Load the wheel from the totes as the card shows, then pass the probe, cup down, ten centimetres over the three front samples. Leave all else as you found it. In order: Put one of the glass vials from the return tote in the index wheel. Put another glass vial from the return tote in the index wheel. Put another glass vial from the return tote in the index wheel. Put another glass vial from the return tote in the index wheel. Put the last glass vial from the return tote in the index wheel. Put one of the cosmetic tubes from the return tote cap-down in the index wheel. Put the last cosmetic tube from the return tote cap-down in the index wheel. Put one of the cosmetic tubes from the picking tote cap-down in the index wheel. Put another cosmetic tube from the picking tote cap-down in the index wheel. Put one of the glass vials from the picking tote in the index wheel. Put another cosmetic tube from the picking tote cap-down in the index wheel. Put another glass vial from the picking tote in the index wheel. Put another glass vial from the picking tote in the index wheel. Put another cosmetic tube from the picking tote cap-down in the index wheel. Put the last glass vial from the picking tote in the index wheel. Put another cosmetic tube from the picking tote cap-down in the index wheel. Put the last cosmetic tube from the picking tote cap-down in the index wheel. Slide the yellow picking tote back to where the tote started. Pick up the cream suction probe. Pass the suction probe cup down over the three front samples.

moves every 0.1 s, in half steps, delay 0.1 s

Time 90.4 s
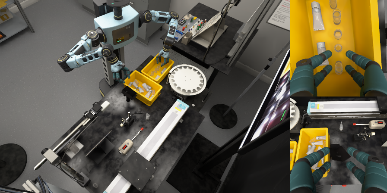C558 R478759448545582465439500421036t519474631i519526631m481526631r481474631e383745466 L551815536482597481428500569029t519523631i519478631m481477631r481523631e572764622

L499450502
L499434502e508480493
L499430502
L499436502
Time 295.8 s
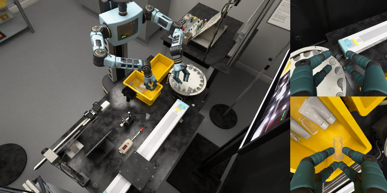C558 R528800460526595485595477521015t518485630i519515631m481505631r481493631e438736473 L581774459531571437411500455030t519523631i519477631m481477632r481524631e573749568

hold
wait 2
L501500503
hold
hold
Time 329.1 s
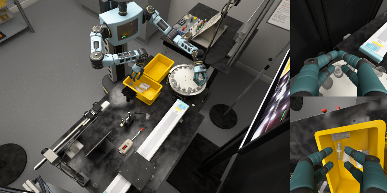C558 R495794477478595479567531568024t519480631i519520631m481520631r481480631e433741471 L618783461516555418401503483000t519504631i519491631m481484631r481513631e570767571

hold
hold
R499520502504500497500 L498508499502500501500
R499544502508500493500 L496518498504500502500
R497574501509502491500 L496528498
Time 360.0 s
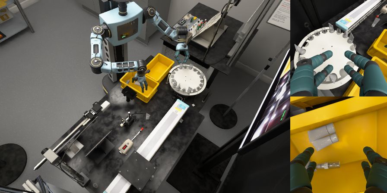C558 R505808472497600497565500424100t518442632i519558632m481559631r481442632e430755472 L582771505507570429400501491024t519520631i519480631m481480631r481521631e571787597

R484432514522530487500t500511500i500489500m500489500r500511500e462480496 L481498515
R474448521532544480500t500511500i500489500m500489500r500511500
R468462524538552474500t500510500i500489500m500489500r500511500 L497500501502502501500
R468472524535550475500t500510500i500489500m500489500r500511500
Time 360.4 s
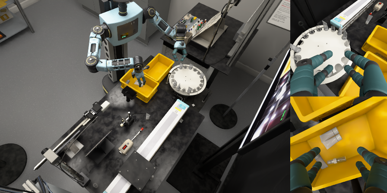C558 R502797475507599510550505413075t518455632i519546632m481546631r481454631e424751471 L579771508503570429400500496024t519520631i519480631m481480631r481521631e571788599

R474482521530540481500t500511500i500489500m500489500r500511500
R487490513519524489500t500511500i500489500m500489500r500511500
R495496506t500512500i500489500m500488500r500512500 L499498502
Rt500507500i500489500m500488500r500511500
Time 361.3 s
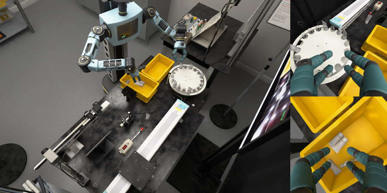C558 R498794479521595523530516406035t518475631i519526631m481526631r481474631e411752472 L579771508502571429400500497024t519520631i519480631m481480631r481521631e571787599

Rt500463500i500537500m500538500r500463500
Ri500532498m500532498r500468498
Rt500482497m500520497
Rt500493498
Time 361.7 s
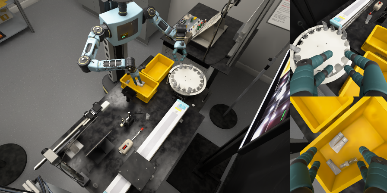C558 R498794479521595523531516406106t518439632i519560633m481561633r481440633e411752472 L579771508502571429400500496024t519520631i519480631m481480631r481521631e571787599

Rr500496499
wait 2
R502500501498498499500
R513500496491486500500
R529498488481470502500
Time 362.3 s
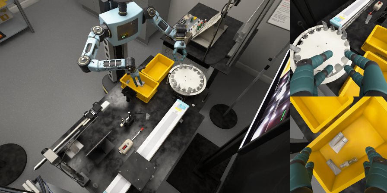C558 R498794479521595523531515406112t518434631i519565631m481566631r481434631e411752472 L579771508502571429400500496024t519520631i519480631m481480631r481521631e571787599

R552498477467450504500
R566500471455436504500
R566512471455436504500
R556524477461446503500
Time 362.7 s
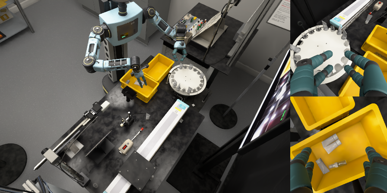C558 R508794474514599509558499419112t518434631i519566631m481566631r481434631e426751471 L579771508503571429400500496024t519520631i519480631m481480631r481521631e571787599

R538544483472464502500
R521560490482478500500e521516504
R509570496e505518503
R501572498496494498500
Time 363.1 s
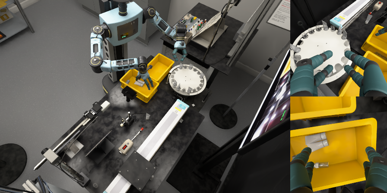C558 R514802470512599496574489434112t518434631i519566631m481566631r481434631e431753471 L579771508502571429400500496024t519520631i519480631m481480631r481521631e571787599

R497566501
R496558500
R486538488
R478514478
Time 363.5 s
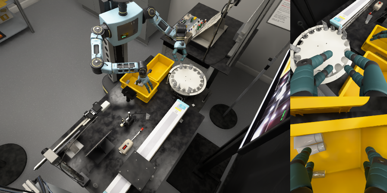C558 R514812470512599496575488435112t518434631i519566631m481566631r481434631e431756472 L579771508502571429400500496024t519520631i519480631m481480631r481521631e571787599

R479480478
R488450489500502500500t500506500i500495500m500494500r500506500
R496422498t500513500i500488500m500488500r500512500
R498408504500506500500t500512500
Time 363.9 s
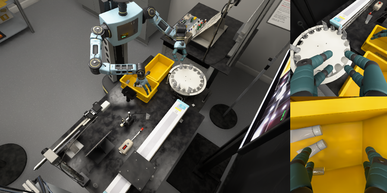C558 R511811467513599496575488435112t518435631i519565631m481565631r481435631e428756472 L579771508502571429400500497024t519520631i519480631m481480631r481521631e571787599

R497410505504514497500t500512500i500489500m500490500r500511500
R494426508506524496500t500512500i500490500m500490500r500511500
R494446508509530496500t500512500i500490500m500489500r500511500e496480498
R495462511510532494500t500512500i500490500m500490500r500511500e492484498
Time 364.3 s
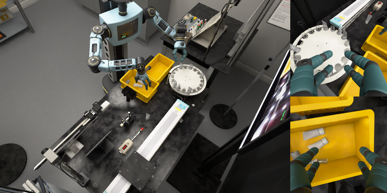C558 R511795468514599497568488428080t518454631i519550632m481550632r481450632e427750471 L579771508502571429400500497024t519520631i519480631m481480631r481521631e571787599

R494470513513540493500t500512500i500490500m500490500r500511500
R493474514513544491500t500512500i500490500m500490500r500511500
R492478512514544494500t500512500i500490500m500489500r500511500
R492484512512538495500t500505500i500489500m500489500r500512500
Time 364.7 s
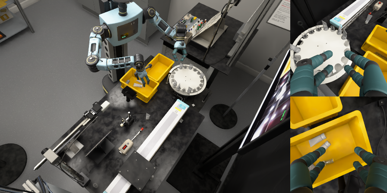C558 R510790469518598500551491415058t518466631i519540632m481540632r481461632e425749471 L579771508502571429400500497024t519520631i519480631m481480631r481521631e572788599

R492490512514540494500t500505500i500488500m500488500r500512500
R493496514514544494500i500497499m500497499r500503499 L499500502
R493500514516542495500t500508498i500493498m500493498r500506498
R494502513513538496500t500502499i500496499m500496499r500503499
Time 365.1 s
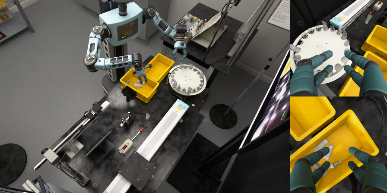C558 R509788471522598503528497404039t518474631i519529632m481529632r481473632e422749471 L579771508502571429400500497024t519520631i519480631m481480631r481521631e572788599

R493512514518544496500t500503499i500491499m500491499r500509499
R490522515521554493500t500499500i500499500m500499500r500501500
R490528515523554494500t500503500i500495499m500495499r500504499
R491524513519546494500t500498501i500501501m500501501r500498501
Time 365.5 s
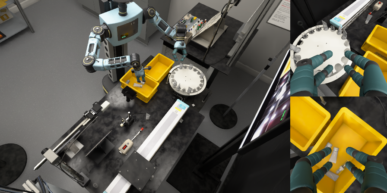C558 R508790474526596506501506400029t518478630i519523630m481523630r481478630e419751471 L579771508502571429400500497024t519520631i519480631m481480631r481521631e572788599

R496516509513528497500r500498501
Ri500502501m500502501
hold
hold
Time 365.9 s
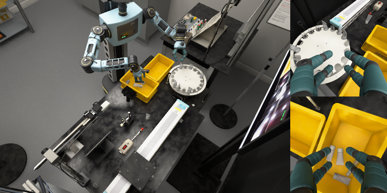C558 R508794475530595509480516403032t518476631i519524631m481524631r481477631e416754472 L579771508502571429400500497024t519520631i519480631m481480631r481521631e572788599

R501520503498502499500e497500501
R504542502499504497500
R504572502499504497500
R504590502499504497500
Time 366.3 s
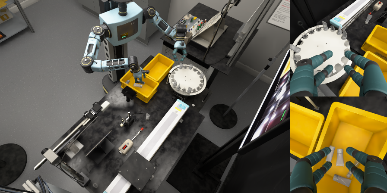C558 R508798475530595509479516404032t518476631i519524631m481524631r481476631e415755472 L579771508502570429400500496024t519520631i519480631m481480631r481521631e571787599

R501592503
R501582503
R499566502
R499550502
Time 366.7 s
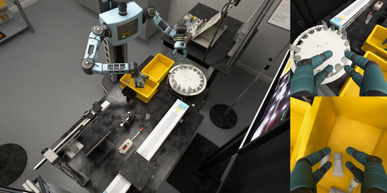C558 R509814475531595508477516404032t518476631i519524631m481524631r481476631e415761473 L579771508502571429400500496024t519520631i519480631m481480631r481521631e571787599

R497530501
hold
hold
Rt500505500i500495500m500496500r500505500
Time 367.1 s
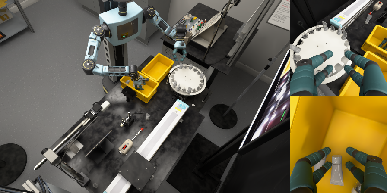C558 R509819475531595508478515404032t518476631i519524631m481523631r481476631e415762474 L579771508502571429400500496024t519520631i519480631m481480631r481521631e571787599

hold
Rt500505500i500495500r500505500
Rt500505500i500495500m500496500r500505500
Rm500496500
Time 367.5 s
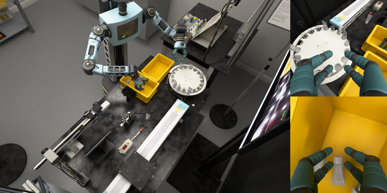C558 R509819475531595507478515404023t518480631i519520631m481521631r481480631e415762474 L579771508502571429400500496024t519520631i519480631m481480631r481521631e571787599

Rt500501500i500499500m500500501r500501500
Rt500502499i500495498m500495499r500506498
Rt500505498i500492497m500491497r500510496
Ri500492497
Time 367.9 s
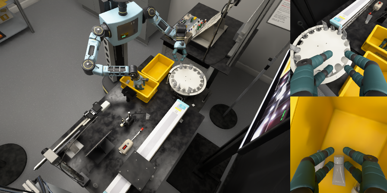C558 R509819475531595507477515404017t518484631i519516631m481520631r481482631e415762474 L579771508502571429400500497024t519520631i519480631m481480631r481521631e571787599

Rt500505499i500493498m500490497r500510497
Rt500502499r500510497
Rt500495502i500507503m500497501r500501501
R499496502
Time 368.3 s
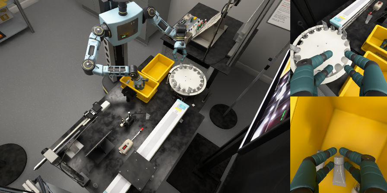C558 R509819475531595508477515404002t518489629i519508628m481519630r481483631e415762474 L579771508502571429400500496024t519520631i519480631m481480631r481521631e571787599

R499480502m500496501
R499458502
R499428502m500495499r500504499
R499412502m500495499e502466492
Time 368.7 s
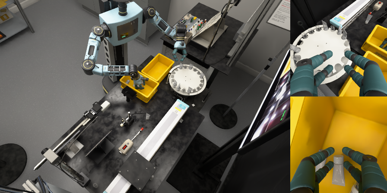C558 R509816475531595508477515404016t518484631i519516631m481518632r481481632e415761473 L579771508502571429400500496024t519520631i519480631m481480631r481521631e571787599

R499414502r500505498e506464492
R499430502m500495498
R499458502r500506498
R499480502m500494498r500506498
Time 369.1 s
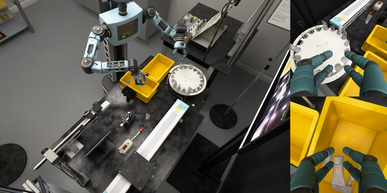C558 R509802475532595507477515404016t518484631i519516631m481518632r481481632e415756472 L579771508502571429400500496024t519520631i519480631m481480631r481521631e571787599

Rm500494498
Rr500507498
hold
R501496503m500493497r500508497 L495498502499502497500
R504476502502502501500 L479492501496514489500
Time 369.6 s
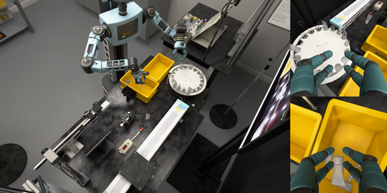C558 R509799475531595508477515404016t518484631i519516631m481518632r481482632e415755472 L579771508502571429400500497024t519520631i519480631m481480631r481521631e571787599

R510452503504506502500 L459486497492528476500
R520440505509514504500r500509497 L433476495486546462500
R532442507512522508500m500492498 L418472494482558451500
R546448510517530511500 L421474496483554453500
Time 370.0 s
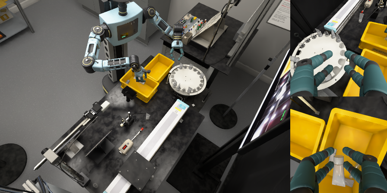C558 R511792476530595509472518406016t518484631i519516631m481518631r481482631e418753471 L571768507500566425402516514024t519520631i519480631m481480631r481521631e572787600

R555452510521536513500r500509497 L435478496486546462500t500505500i500496500m500496500r500504500
R555456510521538513500m500491497r500510497 L444482496486538466500
R553458511518536513500 L444480496486538466500m500496500
R555458512517538515500 L439478496483540462500
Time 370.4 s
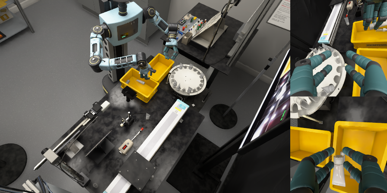C558 R520784477525596515452526416016t518484631i519516631m481518631r481482631e430750471 L559764506495560420417541537031t519524631i519477631m481477631r481523631e572787600

R559454512519540516500m500490497 L437478495482540460500
R555456510517538515500r500511497 L444480496483536462500
R551460510515534514500 L448482496484532465500
R557454511516540517500r500511496 L437480495480536459500
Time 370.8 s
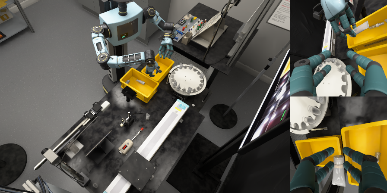C558 R530776479519596521431528433016t518484631i519516631m481518631r481482631e444745474 L549761505490554417439563548033t519525631i519476631m481475631r481524631e573786600

R568446512519546521500m500489496 L421474492477544448500
R572444514518548522500r500511496 L424478486475544447500
R563450514514542521500 L440486481478538455500
R539468511509528513500m500488496r500512496 L468500470484526470500
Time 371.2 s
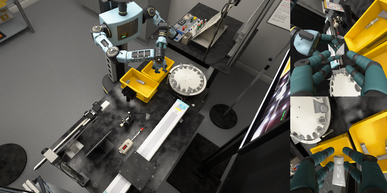C558 R542768481513595528413525457016t518484631i519516631m481518631r481483631e461738481 L537757502484547413473582550033t519525631i519476631m481475631r481524631e573784597

R517484506504514506500 L490510466489514481500
L501512471
Rr500512495 L501508485
Rm500487496
